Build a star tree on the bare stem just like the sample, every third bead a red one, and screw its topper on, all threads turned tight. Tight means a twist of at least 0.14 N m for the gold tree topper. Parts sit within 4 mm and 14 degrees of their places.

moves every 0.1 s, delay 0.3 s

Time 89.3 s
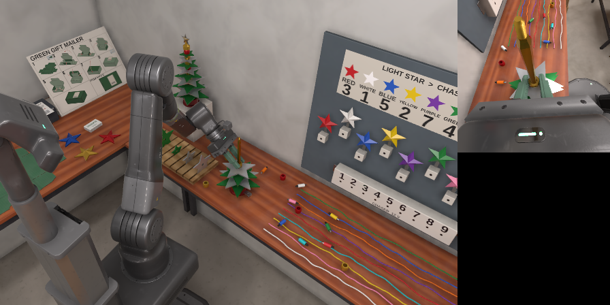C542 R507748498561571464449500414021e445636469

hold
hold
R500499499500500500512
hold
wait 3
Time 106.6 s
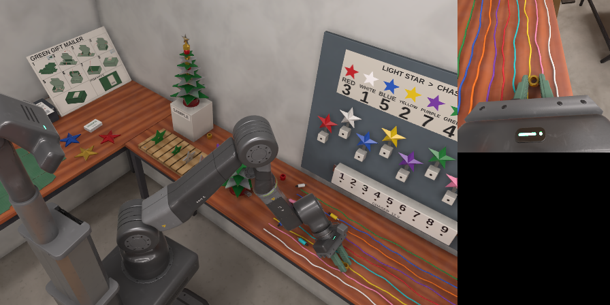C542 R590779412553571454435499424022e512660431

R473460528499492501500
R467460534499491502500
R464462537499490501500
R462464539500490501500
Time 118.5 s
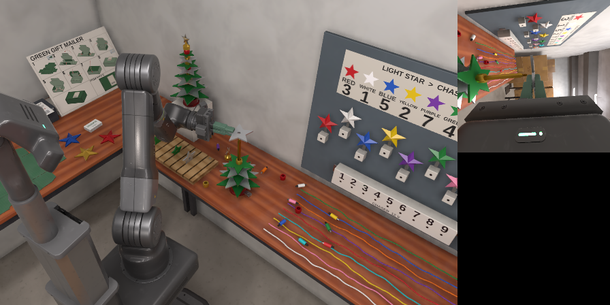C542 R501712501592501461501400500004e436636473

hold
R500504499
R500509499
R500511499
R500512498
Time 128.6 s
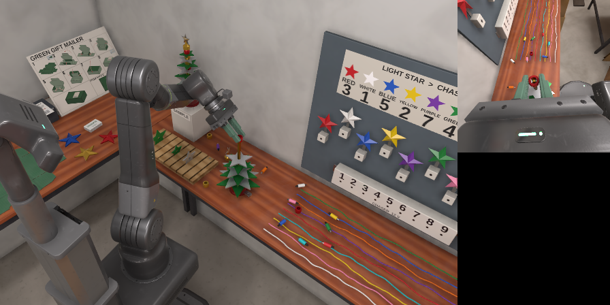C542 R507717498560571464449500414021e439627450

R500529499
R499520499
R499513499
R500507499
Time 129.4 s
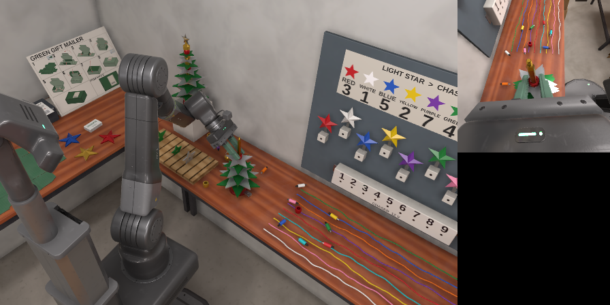C542 R506737498561571464449500414021e442631462

R500499500500500500512
hold
hold
hold
hold
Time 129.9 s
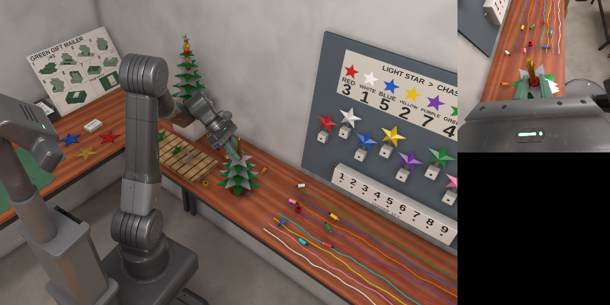C542 R506738498561571464449500414021e443632462

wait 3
R494493502
R487486506
R478483512504504500500
R470485518510509501500
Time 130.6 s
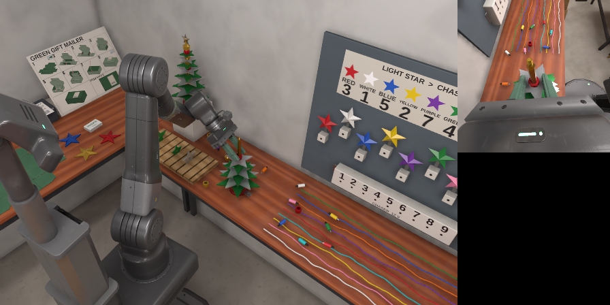C542 R506738498561571464449500414033e443632462

R461493526517516502500
R455501531522522502500
R450508536524526503500
R447512539525527504491
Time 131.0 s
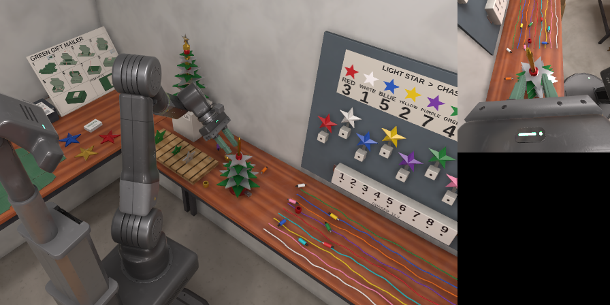C542 R498732504558574465444506418033e438630459

R445514541525527504500
R445514541524527505487
R446515541523527505500
R447516542523526505500
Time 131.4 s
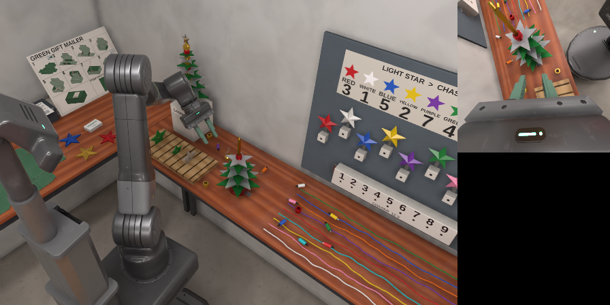C542 R477734519545586474419527448033e432631462

R446516542523527506500
R447517542523527506500
R449517541523528507500
R451519539523528508500
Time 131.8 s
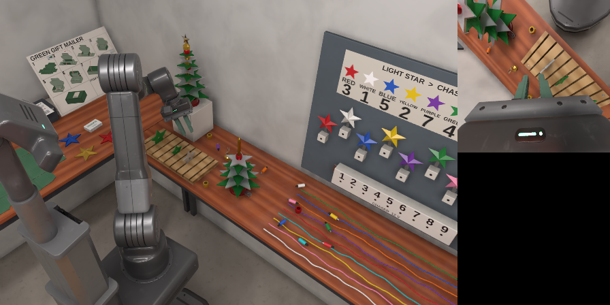C542 R454740537533594490406532493020e426633467

R458519534520526508500
R467519528517522507500
R478518519512516506500
R486517511508511504500
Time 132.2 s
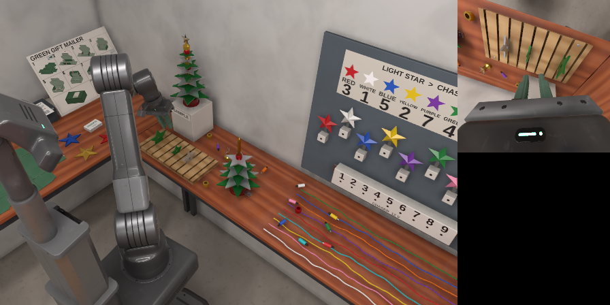C542 R432748555524596510410518541020e418638474

R494513506505506503500
R498509501
R501503499
hold
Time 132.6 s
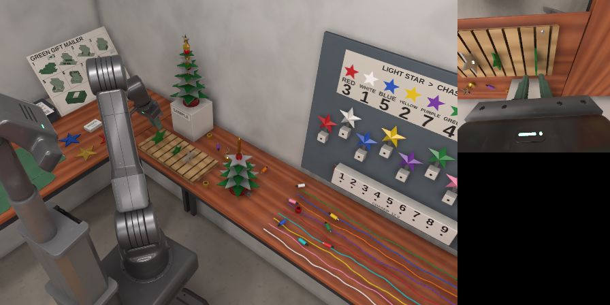C542 R421756564521595522423502564020e413642479

hold
hold
hold
hold
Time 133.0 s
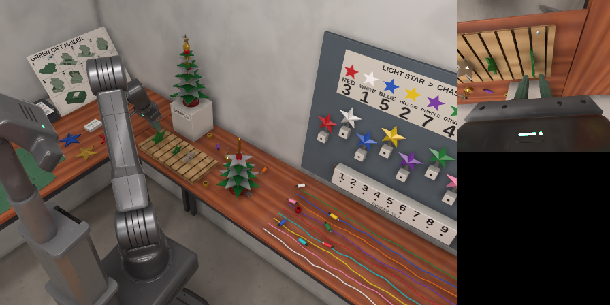C542 R421758565520595523424500565020e412643481

R501500498
hold
R501499499
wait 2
R500506499
R500513499
R501517499
R501515499501501500500
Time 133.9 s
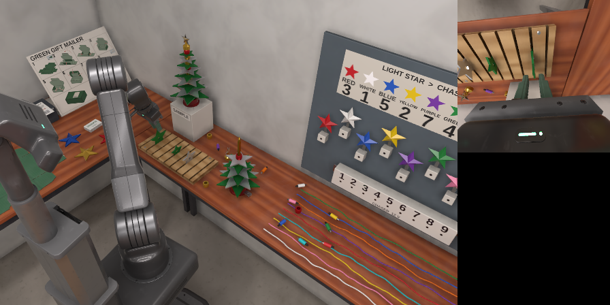C542 R421758565520595523424500565020e413643481

R500511499
R500507499500500500500
hold
hold
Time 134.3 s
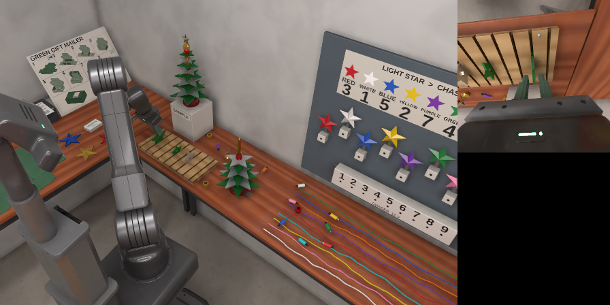C542 R421765565520595523425500566020e412646484

R500498499500500500480
R500499499
hold
hold
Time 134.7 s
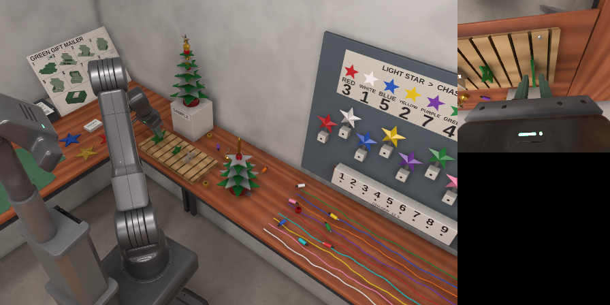C542 R421767565520595523425500566020e411647485

hold
hold
hold
hold
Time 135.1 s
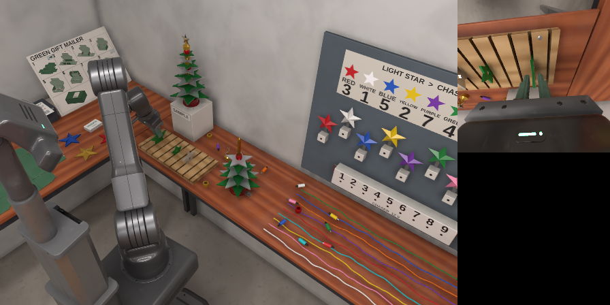C542 R421767565520595523425500566006e411647485

R500491499
R502482498
R509474493497500496500
R518471487493501491500
R529467479489502486500
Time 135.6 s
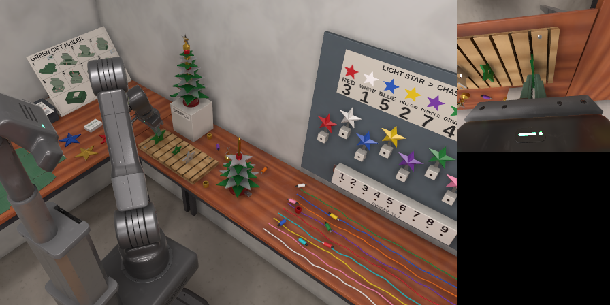C542 R421765565520595523425500566004e412646485

R538466472485502483500
R544466468483503482500
R547466467483503482500
R549466466483503482500
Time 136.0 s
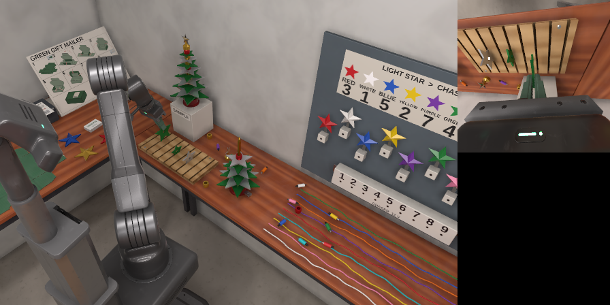C542 R430752558534593512427519566004e413642479

R549467465482504481500
R549467464482504481500
R549467464482504482500
R549467464482504482500
